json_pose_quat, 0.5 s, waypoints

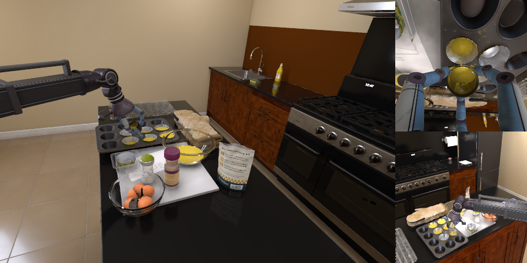R 216 855 1034, 19 33 -93, -51 84 19, 52, tips 0 -32 146, 31 17 146, -31 17 146. Camera 756 184 1463, -30 84 -46, 93 37 7
{"arm": {"position": [0.216, 0.855, 1.034], "rotation": [0.136, -0.251, 0.949, 0.136], "gripper": 0.052, "thumb": [0.000, -0.032, 0.146], "index": [0.031, 0.017, 0.146], "middle": [-0.031, 0.017, 0.146]}}

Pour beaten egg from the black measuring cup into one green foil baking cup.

{"arm": {"position": [0.217, 0.857, 1.019], "rotation": [0.062, -0.255, 0.963, 0.058], "gripper": 0.037, "thumb": [0.000, -0.024, 0.144], "index": [0.019, 0.011, 0.143], "middle": [-0.019, 0.011, 0.143]}}
